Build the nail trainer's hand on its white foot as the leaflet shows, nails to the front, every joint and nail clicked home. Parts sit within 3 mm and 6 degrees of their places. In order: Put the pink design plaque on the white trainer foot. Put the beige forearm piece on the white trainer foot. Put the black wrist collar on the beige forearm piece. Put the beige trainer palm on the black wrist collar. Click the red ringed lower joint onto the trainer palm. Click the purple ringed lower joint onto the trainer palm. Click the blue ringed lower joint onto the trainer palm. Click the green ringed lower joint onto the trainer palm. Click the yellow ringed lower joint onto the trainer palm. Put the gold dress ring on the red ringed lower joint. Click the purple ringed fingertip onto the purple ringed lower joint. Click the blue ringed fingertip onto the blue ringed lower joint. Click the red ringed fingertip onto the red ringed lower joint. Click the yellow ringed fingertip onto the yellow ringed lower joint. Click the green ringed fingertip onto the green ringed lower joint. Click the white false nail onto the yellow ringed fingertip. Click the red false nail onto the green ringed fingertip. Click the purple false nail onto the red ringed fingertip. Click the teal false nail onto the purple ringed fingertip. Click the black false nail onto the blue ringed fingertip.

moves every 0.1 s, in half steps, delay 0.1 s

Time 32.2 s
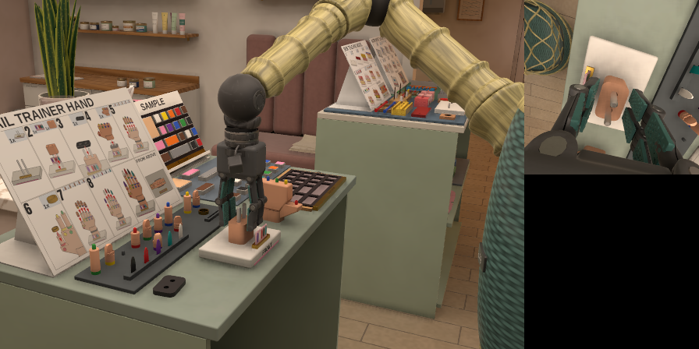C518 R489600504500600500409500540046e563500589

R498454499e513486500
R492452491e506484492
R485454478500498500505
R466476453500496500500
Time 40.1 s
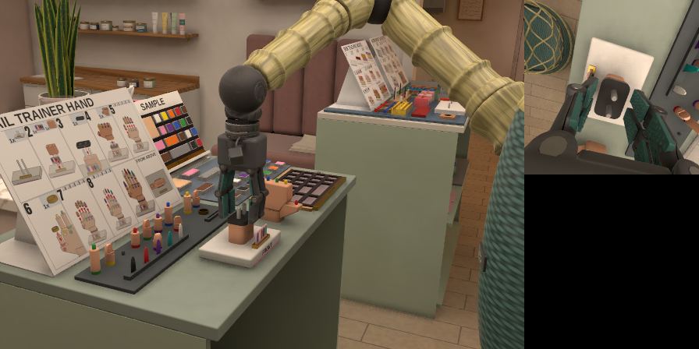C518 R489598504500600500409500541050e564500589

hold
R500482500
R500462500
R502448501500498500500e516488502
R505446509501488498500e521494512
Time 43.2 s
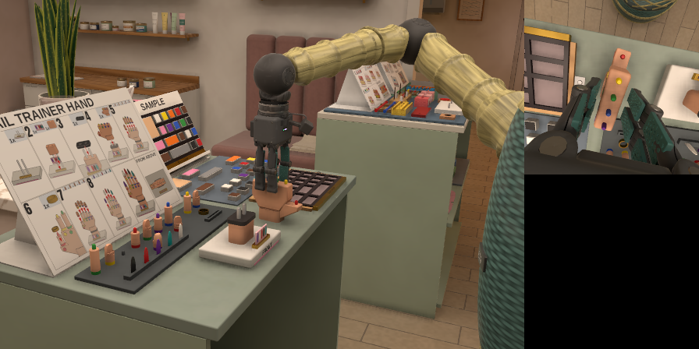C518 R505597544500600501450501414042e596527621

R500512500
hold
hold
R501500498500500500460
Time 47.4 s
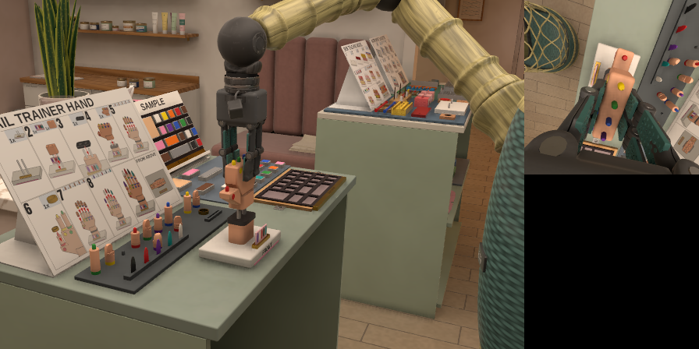C518 R489577504500600500409500541028e571492588

R501508498
hold
hold
hold
hold
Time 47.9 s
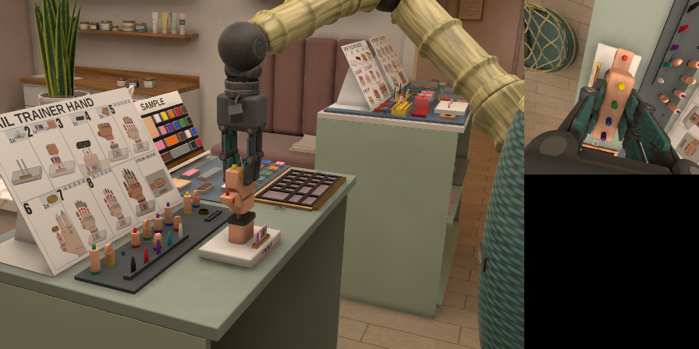C518 R489579504500600500409500541028e570493588

R500508500
R500518500
R500520500
R500514500
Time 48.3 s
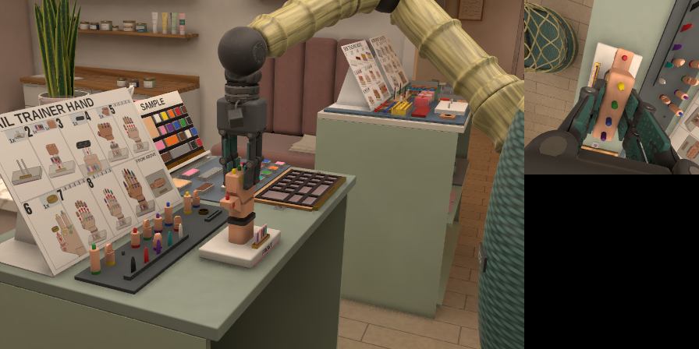C518 R489581504500600500409500541028e570493588

R501508498
hold
hold
R500502500
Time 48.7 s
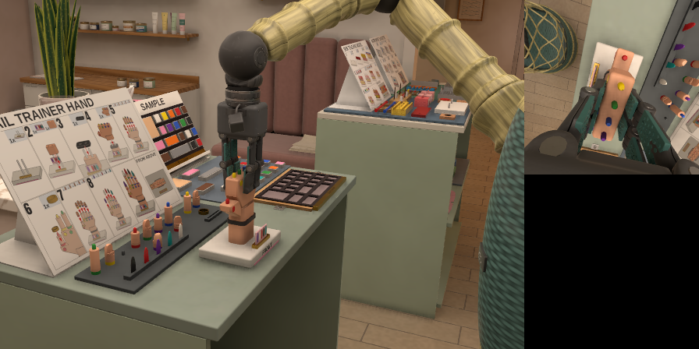C518 R489583504500600500409500541028e569493588

R500502500498500499514e496508505
Re496508505
R500500500
hold
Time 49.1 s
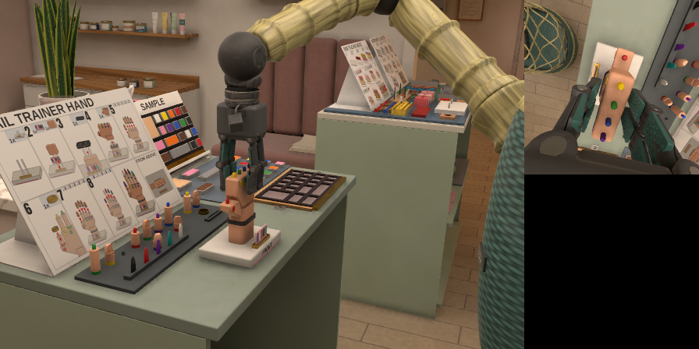C518 R489583504500600499409500541042e569494589

hold
hold
R500480500
R500462500
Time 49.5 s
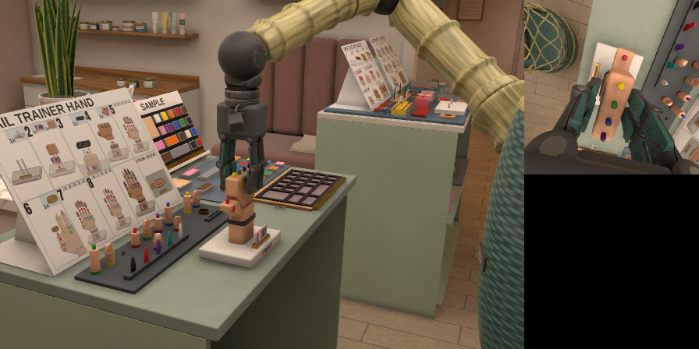C518 R489582504500600499409500541042e569494589

R501450498
R497450498e509488495
R478454495e496492489
R457462494500500500496e481496482
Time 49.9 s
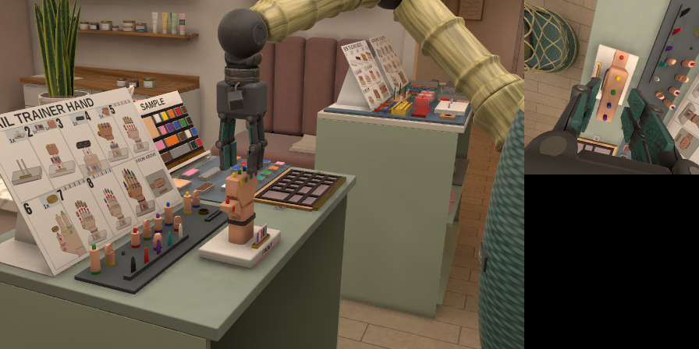C518 R488572504500600499409500541042e572491588

R429484490497500500500e458506472
R409512486496500502497e441518468
R402536489496498502500e432528467
R405550488498498503500e434534468
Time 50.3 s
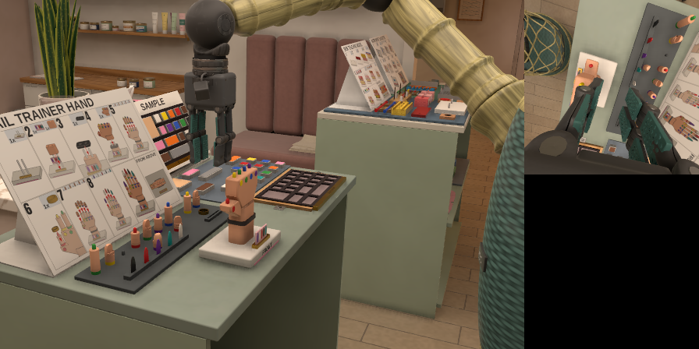C518 R472570501500600497409501540036e564493582

R410558488496500505500e435538469
R413562487495500503496e437542470
R413564490e438546472
R416564490496500505500
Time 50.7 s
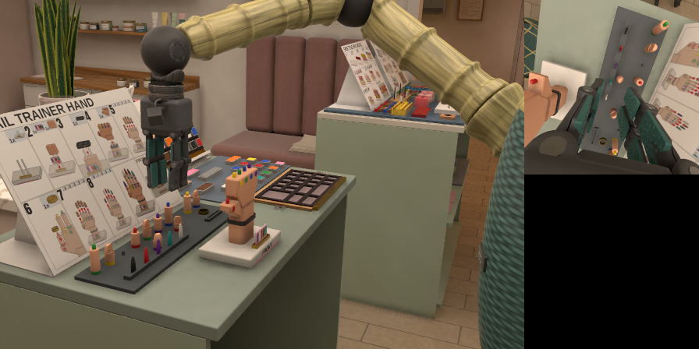C518 R452583499499600494408501540032e549501575

R425562489
R438558492498500503500
R461548495
R486538499e487522500
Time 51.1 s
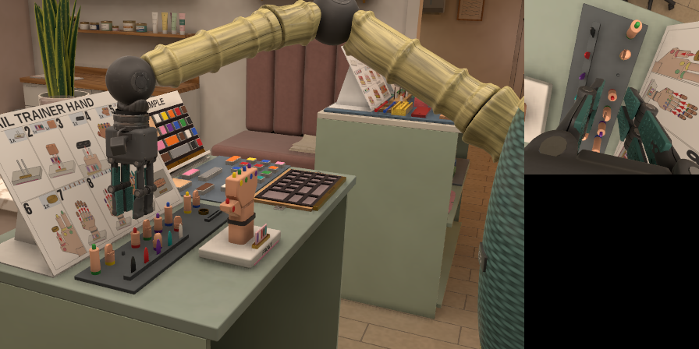C518 R437595497498600492408501539032e537510568

R500520500
hold
hold
hold
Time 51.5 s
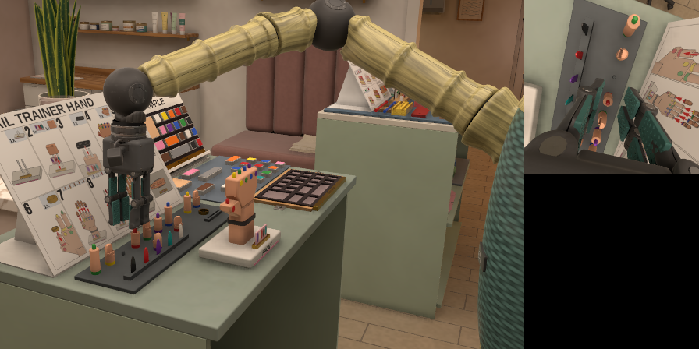C518 R436599497497600492408501539032e535513568

hold
R501512498500500500495
R501524496
R501530496
R501530498
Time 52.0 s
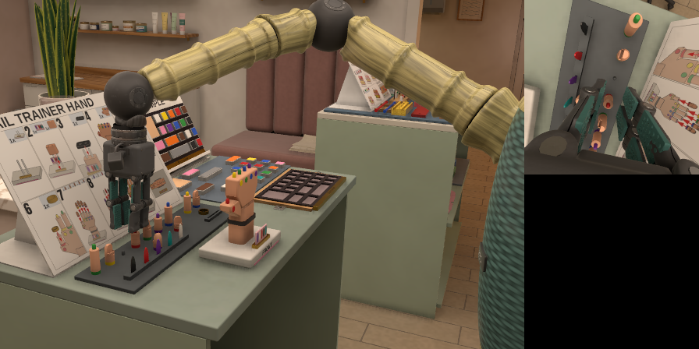C518 R437602497497600492408500539027e534514568

R500528500
R500522500
R500512500
hold
